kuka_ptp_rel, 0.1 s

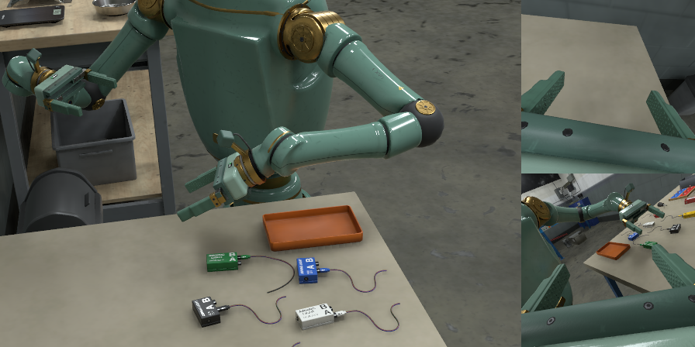R joints 39 30 -15 107 -89 97 -74, 436 -99 241, -19 98 -7, 97 18 -18, 110. L joints 20 70 -18 118 -94 40 -45, 511 260 140, 57 -68 -46, -77 -63 -4, 110. Torso joints 266. Camera 1485 1351 939, -65 -60 -46, -66 75 -4

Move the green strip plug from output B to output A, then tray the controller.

R: PTP_REL {A1 -0.08, A2 0.01, A3 0.00, A4 0.01, A5 0.00, A6 0.00, A7 -0.06}
L: PTP_REL {A1 -0.21, A2 0.44, A3 -0.90, A4 -0.52, A5 -3.69, A6 2.51, A7 2.10}
